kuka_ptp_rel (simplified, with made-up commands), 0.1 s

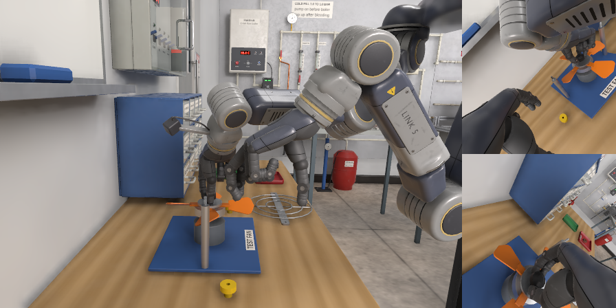R joints -43 63 27 31 -60 -99 102, 574 6 116, 0 0 -100, 24 -97 0, 19, tips 16 30 124, 24 63 125, 6 66 125, -10 42 56, -22 41 51. L joints -10 23 24 116 8 -104 -25, 464 219 197, 0 0 -100, -97 26 0, 84, tips 15 3 124, 24 -97 126, 7 -96 125, -10 -40 66, -21 -39 59. Torso joints 536. Base. Camera 521 693 359, 1 -98 -21, -100 -1 2

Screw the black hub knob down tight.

R: PTP_REL {A1 0.07, A2 0.25, A3 0.07, A4 -0.47, A5 0.04, A6 -0.16, A7 0.56}
R: GRIP(4.7)
R: SET_thumb({thumb_x 0.0, thumb_y -1.2, thumb_z 0.0})
R: SET_index({index_x -0.2, index_y 1.0, index_z -0.1})
R: SET_middle({middle_x -0.2, middle_y 0.9, middle_z 0.0})
L: GRIP(84.7)
